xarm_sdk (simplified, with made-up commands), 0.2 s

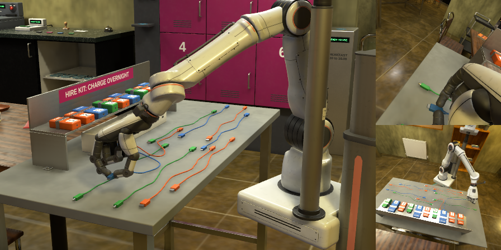R 305 551 875, -6 17 -98, 93 37 0, 0, tips 23 52 154, 26 81 157, 9 63 90, -14 60 80, -31 60 72. Base. Camera -793 1290 1401, 71 -65 -28, -68 -73 0
arm.set_servo_cartesian([304.9, 550.7, 874.5, 179.8, -10.5, 111.7])
arm.set_gripper_position(0)
arm.move_thumb(22.9, 52.5, 153.7)
arm.move_index(25.7, 80.9, 156.8)
arm.move_middle(9.1, 63.4, 89.7)
arm.move_ring(-14.2, 59.8, 80.0)
arm.move_little(-31.0, 59.5, 72.1)
base.move(0.0, 0.0, 0.0)

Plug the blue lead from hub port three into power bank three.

arm.set_servo_cartesian([325.7, 531.4, 918.8, 179.8, -10.5, 104.7])
arm.move_thumb(27.6, 76.7, 140.5)
arm.move_index(30.9, 57.6, 141.9)
arm.move_middle(9.2, 63.9, 89.7)
arm.move_ring(-14.7, 60.4, 79.6)
arm.move_little(-30.5, 59.6, 71.8)
